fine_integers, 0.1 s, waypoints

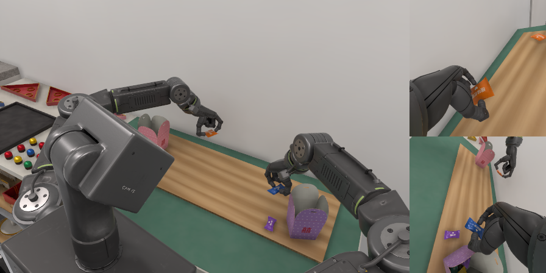R 539 -94 139, 0 -16 -99, 40 91 -15, 11, tips 14 23 91, 14 55 92, 5 38 54, -9 35 48, -18 34 44. L 645 213 134, -6 -21 -98, -94 33 -2, 23, tips 13 -15 90, 14 -65 91, 5 -38 54, -8 -36 48, -18 -35 44. Base. Camera -105 -299 734, 68 48 -56, 60 -80 5
53871,-9375,13931,6257,30331,-2445,1103,1434,2254,9054,1446,5476,9173,522,3758,5399,-885,3530,4827,-1817,3420,4381,64470,21270,13370,17148,-24175,2087,2337,1302,-1529,9027,1375,-6488,9109,542,-3765,5413,-831,-3579,4824,-1810,-3462,4375,0,0,0

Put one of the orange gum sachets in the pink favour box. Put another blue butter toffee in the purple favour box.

56096,-13963,15931,4156,30408,-3260,0,1432,2572,8898,1471,5066,9028,522,3759,5391,-804,3461,4889,-1788,3419,4376,61611,31654,16370,16794,-25308,1362,803,1319,-1891,8943,1433,-6072,9006,544,-3768,5406,-838,-3597,4823,-1748,-3385,4417,-22,4,-1
